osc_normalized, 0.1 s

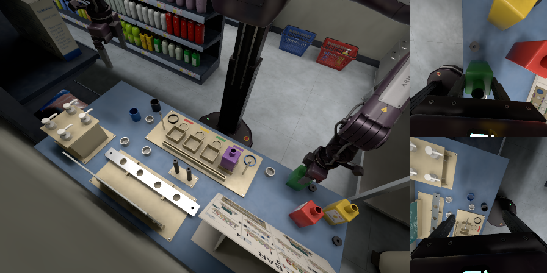R 465 -310 301, 0 0 -100, -93 -36 0, 110. L 404 481 82, 0 0 -100, 100 -3 0, 56. Base. Camera 825 272 719, -48 -25 -84, -53 85 4

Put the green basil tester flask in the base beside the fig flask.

[0.000, 0.000, 0.000, 0.000, 0.000, 0.000, -1.00, -0.002, 0.001, 0.000, 0.001, 0.005, 0.001, 0.17, 0.000, 0.000, 0.000]
